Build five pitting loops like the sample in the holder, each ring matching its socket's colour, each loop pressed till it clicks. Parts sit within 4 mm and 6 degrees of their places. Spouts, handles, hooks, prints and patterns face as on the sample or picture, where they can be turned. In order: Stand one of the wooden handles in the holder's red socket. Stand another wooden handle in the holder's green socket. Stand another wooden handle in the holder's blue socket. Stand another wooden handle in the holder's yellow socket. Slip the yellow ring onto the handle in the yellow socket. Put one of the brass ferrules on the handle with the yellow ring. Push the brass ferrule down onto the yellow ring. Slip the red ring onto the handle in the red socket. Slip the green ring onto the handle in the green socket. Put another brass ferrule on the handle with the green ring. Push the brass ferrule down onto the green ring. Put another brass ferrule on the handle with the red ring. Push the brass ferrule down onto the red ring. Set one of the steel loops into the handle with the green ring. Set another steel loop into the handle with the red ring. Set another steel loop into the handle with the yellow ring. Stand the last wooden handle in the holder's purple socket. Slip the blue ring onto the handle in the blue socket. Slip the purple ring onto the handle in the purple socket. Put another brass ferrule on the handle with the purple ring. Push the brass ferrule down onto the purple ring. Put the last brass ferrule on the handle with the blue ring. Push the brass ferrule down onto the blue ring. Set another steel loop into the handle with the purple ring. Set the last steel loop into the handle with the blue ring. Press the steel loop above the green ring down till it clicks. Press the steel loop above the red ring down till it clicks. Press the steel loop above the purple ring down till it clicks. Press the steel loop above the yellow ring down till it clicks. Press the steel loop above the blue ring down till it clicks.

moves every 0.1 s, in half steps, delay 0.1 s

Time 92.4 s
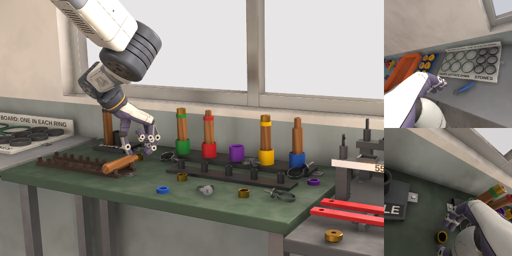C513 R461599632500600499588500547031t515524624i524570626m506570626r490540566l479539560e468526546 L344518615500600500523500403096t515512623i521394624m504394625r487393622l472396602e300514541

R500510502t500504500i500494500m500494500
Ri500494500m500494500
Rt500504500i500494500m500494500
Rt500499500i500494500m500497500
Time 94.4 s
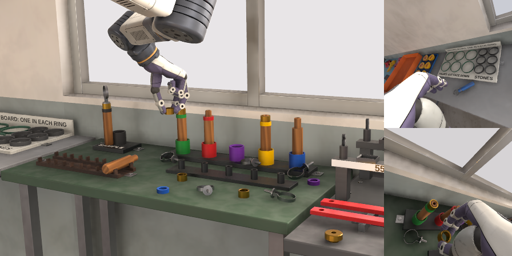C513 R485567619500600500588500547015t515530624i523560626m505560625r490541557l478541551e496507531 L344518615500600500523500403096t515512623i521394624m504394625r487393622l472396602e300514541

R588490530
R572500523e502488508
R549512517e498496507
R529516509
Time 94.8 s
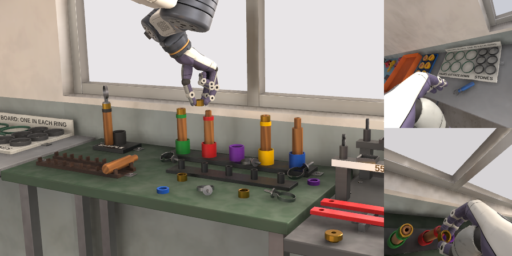C513 R503565624500600499588500547015t515530624i523560626m505560625r490542556l478542551e498503532 L344518616500600500523500403096t515512623i521394624m504394625r487393622l472396602e300514541

R512510505
hold
hold
hold
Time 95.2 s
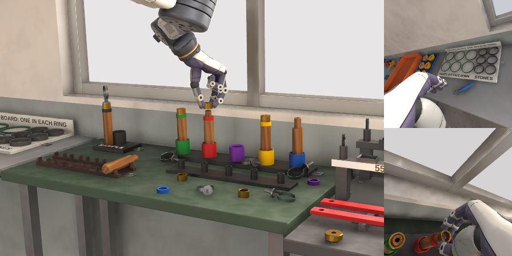C513 R507567626500600499588500547015t515530624i523560626m505560625r490542556l478542551e497503532 L344518616500600500523500403096t515512623i521394624m504394625r487393622l472396602e300514541

hold
R500506500
R502512501
R500516502
R500516500t500515496i499492498m500493497r500501500
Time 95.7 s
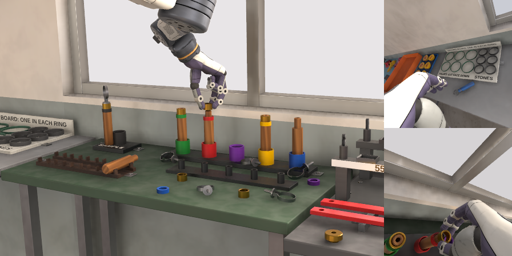C513 R507568626500600499588500547015t515530624i523560626m505560625r490542556l478542551e497504533 L344518615500600500523500403096t515512623i521394624m504394625r487393622l472396602e300514541

R500510500t500505499i500497499m500498499r500501500
R500510498t500499500i500501500m500501500r500499500
R500510500t500497500i500504500m500503500r500499500
Rt500495500i499505500m500505500
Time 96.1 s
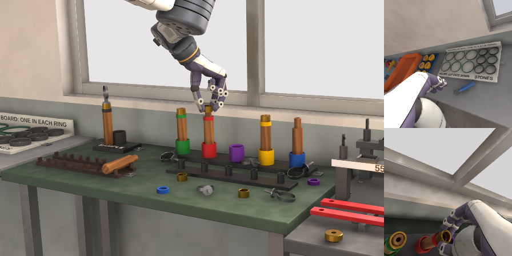C513 R507569626500600500588500547017t515529624i524561626m505561625r490543556l478542551e497505533 L344518615500600500523500403096t515512623i521394624m504394625r487393622l472396602e300514541

Rt500495500i500508500m500508500r500499504l500500503
Rt500498500i500505500m501506500l500499503
Rm501503500r500499507l501498506
Rt500501500l500499503
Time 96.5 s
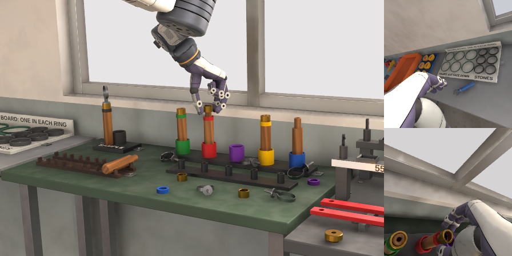C513 R507570626500600499588500547029t515524624i523568626m506568626r490541559l478541553e496505533 L344518616500600500523500403096t515512623i521394624m504394625r487393622l472396602e300514541

R500496500r500500504l500500503
R500472500l500500502
R500450500t500505500i500494500m500495500r500500502l501499503
R500458500
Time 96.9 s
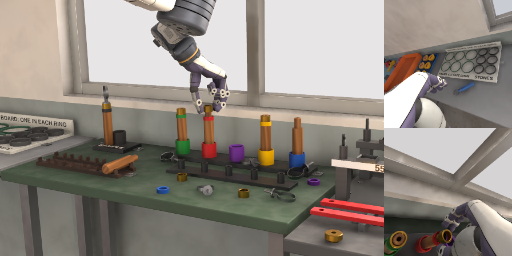C513 R507569626500600499588500547029t515525624i524569626m506569625r490541565l478540557e497504533 L344518616500600500523500403096t515512623i521394624m504394625r487393622l472396602e300514541

R497484497t500505500i500494500m500494500
R498504499t500504500i500494500m500494500
R500510500t500504500i500494500m500494500
R500510500t500504500i500494500m500494500
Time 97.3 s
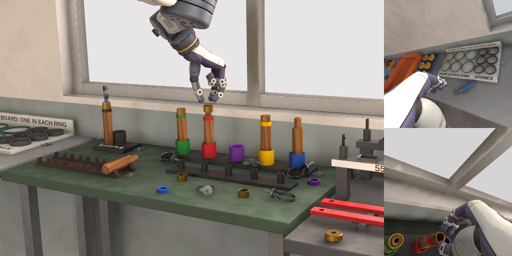C513 R506563625500600500588500547016t515530624i524561626m506562626r490540566l479539560e498502532 L344518615500600500523500403096t515512623i521394624m504394625r487393622l472396602e300514541

R500508500t500504500
Rt500505500
Rt500504499i500498499m500497499
Rt500502500i500500499m500500499
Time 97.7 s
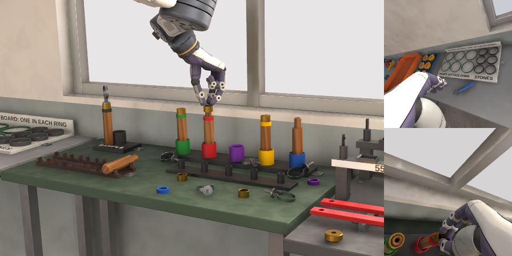C513 R506565626500600499588500547005t515535624i524556626m506556626r490540566l479539560e498503532 L344518615500600500523500403096t515512623i521394624m504394625r487393622l472396602e300514541

Ri500501500
Rm500501500
R500504500
R500510498502502501500
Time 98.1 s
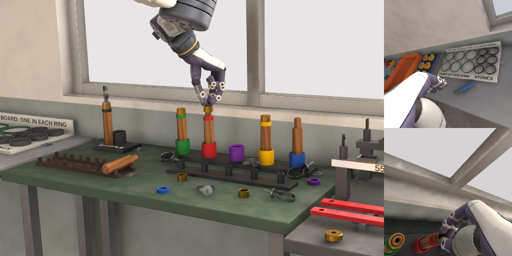C513 R506565626500600499588500547003t515537624i524556626m506556625r490540566l479539560e498503532 L344518616500600500523500403096t515512623i521394624m504394625r487393622l472396602e300514541

R498522499
R498534500
R500550498m500501501
R500564498t500501500m500502502
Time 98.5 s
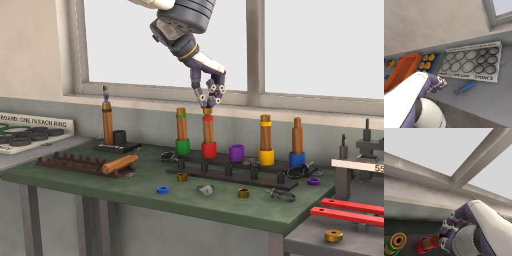C513 R506567626500600501589499547002t515537625i523555625m506554624r490540566l479539560e497504532 L344518615500600500523500403096t515512623i521394624m504394625r487393622l472396602e300514541

R501562498
Rm500504503
R499556496m500504504
hold
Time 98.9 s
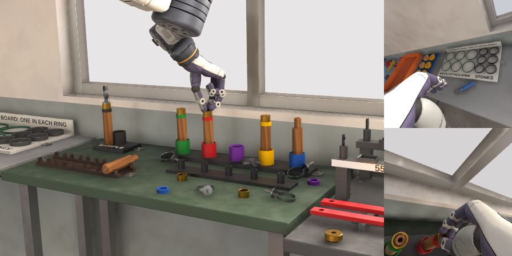C513 R506569626501600503589498547002t515537624i523555625m506554623r490540566l479539560e496506533 L343518614501600500523500403096t515512623i521394624m504394625r487393622l472396602e300514541

hold
Rt501501500m501505505
R497552497t501494500i501508500m501512505
R497528497t501485500i501517499m501522505
R498500499t501483500i501519499m501525505
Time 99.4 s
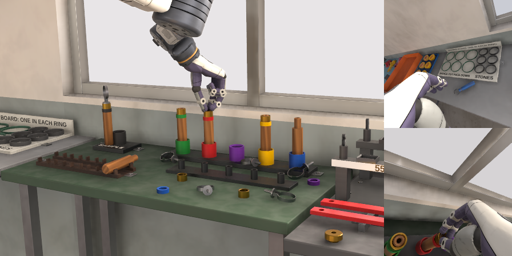C513 R506569626501600503589498546003t515537624i524556625m506554623r490540566l479539560e496506533 L343518614501600500523500403096t515512623i521394624m504394625r487393622l472396602e300514541

R501480498t501481501i500510500m500526505
R504470493496498499500t500496500i499500500m500521503
R511472477490496492500t499502500i499496501m500500499
R515484461484494487500m500490498e516474490
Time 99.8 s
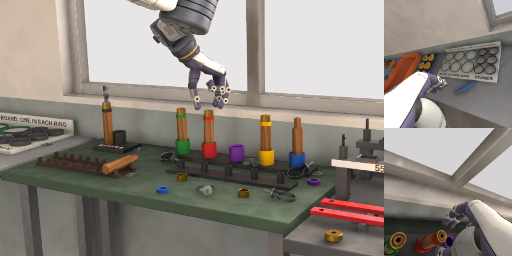C513 R507567625500600500588500547042t516520624i524573625m507581628r490540566l479539560e498503532 L345518616500600500523500403096t515512623i521394624m504394625r487393622l472396602e300514541

R521502453482494484500t499503500m500488498e517474485
R525512452482494484500
R522518457482494486500t500501500
R516514465487496489500
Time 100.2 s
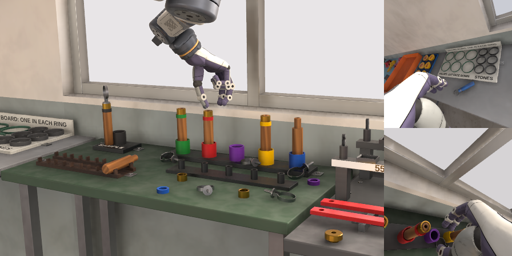C513 R511565616510599489586497551031t515524624i524569626m507571625r490540566l479539560e501499529 L344518615500600500523500403096t515512623i521394624m504394625r487393622l472396602e300514541

R509508479492498494500
hold
hold
hold
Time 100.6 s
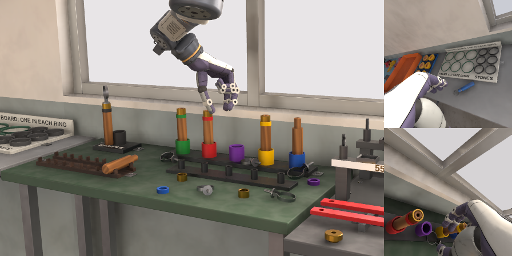C513 R513567611516597483585496553030t515524624i523569626m507570625r490540566l479539560e502498528 L344518615500600500523500403096t515512623i521394624m504394625r487393622l472396602e300514541

hold
hold
hold
Rt500499500i500502500m500499500
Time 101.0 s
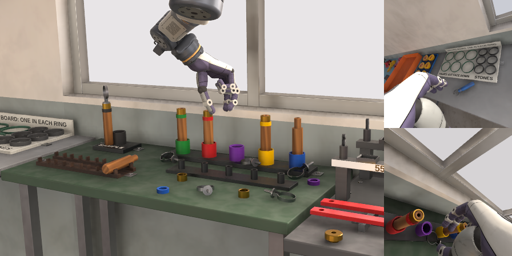C513 R513567611516597482585496553030t515524624i523569626m507570625r490540566l479539560e502498528 L344518616500600500523500403096t515512623i521394624m504394625r487393622l472396602e300514541

Rt500491502i499511502m499492496
Rt500479502i496524502m498481479
Rt500470500i495530499m499475460
Rt501473497i494524496m501484459
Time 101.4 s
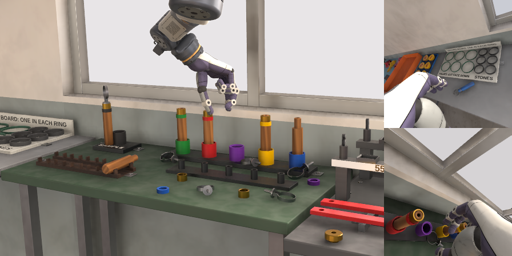C513 R513567611516597482585496553041t515515626i522582628m505560618r490540566l479539560e502498528 L344518616500600500523500403096t515512623i521394624m504394625r487393622l472396602e300514541

Ri495512496m501496476
Rt500493498m501499491
Rm500500495
hold
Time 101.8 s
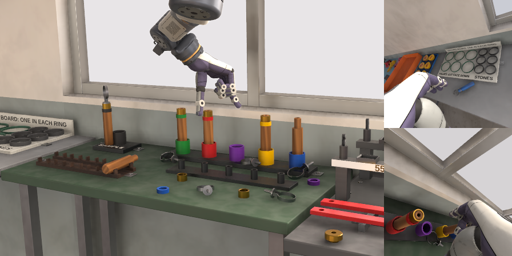C513 R513567611516597483585496553069t515489623i516602625m506544578r490540566l479539560e502498528 L344518615500600500523500403096t515512623i521394624m504394625r487393622l472396602e300514541

R504504499t500511501i500489500m500500497
R507512496497498497500
R511522495493496496500t500514501i500489500
R515528494492496494500t500512500i500489500
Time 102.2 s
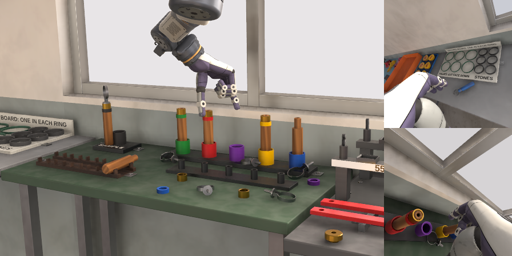C513 R514568611516597482585496553056t515497624i515592626m506544574r490540566l479539560e502498528 L344518615500600500523500403096t515512623i521394624m504394625r487393622l472396602e300514541

R521534495489496490500t500512500i500488500
R523540494489496488500t500512500i500490500
R525546492487496489500t500507500i500494500
R529548491487496489500t501528495i502474494m500500498r500500498l500500498
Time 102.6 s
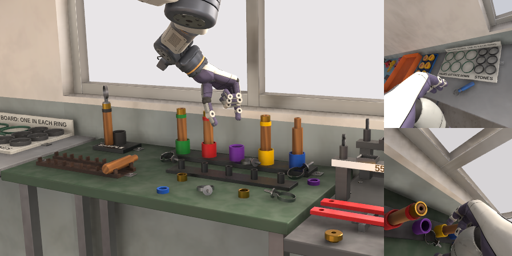C513 R518575610522594476583495556035t515511625i515579625m506544574r490540566l479539560e499502529 L344518615500600500523500403096t515512623i521394624m504394625r487393622l472396602e300514541

R529550491486494487500t500502500i500499500m500500501r499500500l500500501
R527550491486494487500m500500501r500500501l500500501
R525548492486494487500i499513502m500500501r500500501l500500501
R523542492487496489500
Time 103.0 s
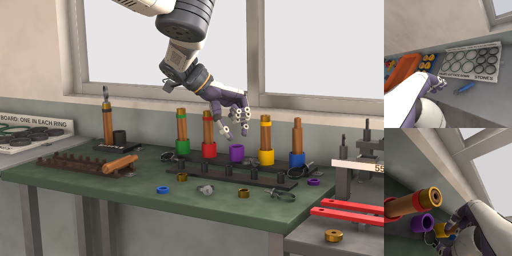C513 R524584608531589468580494559022t515521624i516573625m506543574r490540566l479539560e495508532 L344518615500600500523500403096t515512623i521394624m504394625r487393622l472396602e300514541

R519538493489496490500t500499500
R516534496492496492500
R511530495494498493500
R505526497495498495500
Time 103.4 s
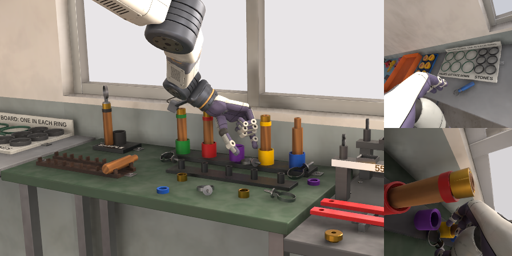C513 R528592606538584462578493562029t515516625i515577625m506543574r490540566l479539560e490513535 L344518616500600500523500403096t515512623i521394624m504394625r487393622l472396602e300514541

R502518500
hold
hold
hold
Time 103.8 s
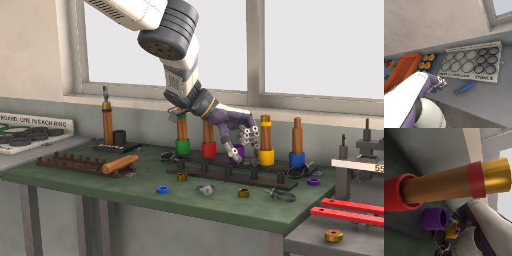C513 R529596606540583460578493563029t515516625i515577625m506543574r490540566l479539560e487515537 L344518616500600500523500403096t515512623i521394624m504394625r487393622l472396602e300514541

R502508500
R502514500502500500500
R500516500
R500510500t500506500i500495500
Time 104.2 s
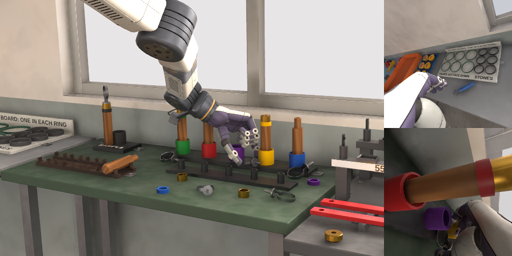C513 R529598606540583461578492563029t515516625i515577625m506543574r490540566l479539560e486516537 L344518615500600500523500403096t515512623i521394624m504394625r487393622l472396602e300514541

R500506500
R498504500i500495500
Rt500505500i500496500
Ri500495500
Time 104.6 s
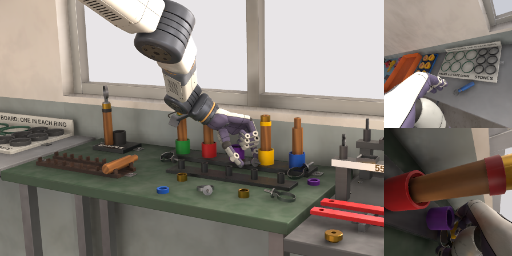C513 R529599606540583461578492563021t515522625i515573625m506543574r490540566l479539560e485517537 L344518615500600500523500403096t515512623i521394624m504394625r487393622l472396602e300514541

Rt500501500i500499500
Rt500505499i500494499m500500499r500500499l500500499
Rt501507498i501493498m500500497r500500497l501500497
R500492500502502501500t501508498i501492498
R500474498506502500500t500509498i501490498m500500497r500500497l501501497
